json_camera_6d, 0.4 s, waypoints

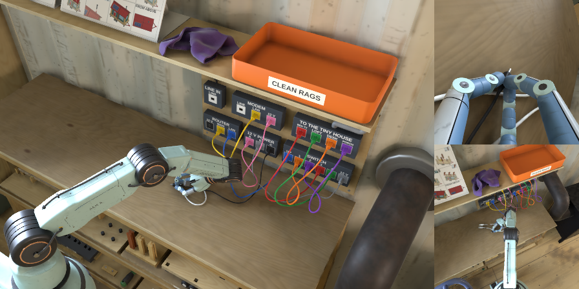R -147 150 1668, -79 23 57, 4 -91 42, 3, tips 0 -12 146, 3 2 143, -8 10 146. Base. Camera 1298, 0 -72 -70
{"arm": {"position": [-0.147, 0.150, 1.668], "rotation": [-0.613, -0.356, -0.706, 0.039, -0.905, 0.423], "gripper": 0.003, "thumb": [0.000, -0.012, 0.146], "index": [0.003, 0.002, 0.143], "middle": [-0.008, 0.010, 0.146]}, "base": [0.000, 0.000, 0.000]}

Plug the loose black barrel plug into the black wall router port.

{"arm": {"position": [-0.142, 0.119, 1.654], "rotation": [-0.683, -0.360, -0.635, 0.179, -0.926, 0.333], "gripper": 0.000, "thumb": [0.000, -0.002, 0.142], "index": [-0.003, -0.002, 0.139], "middle": [0.001, -0.001, 0.140]}, "base": [0.000, 0.000, 0.000]}
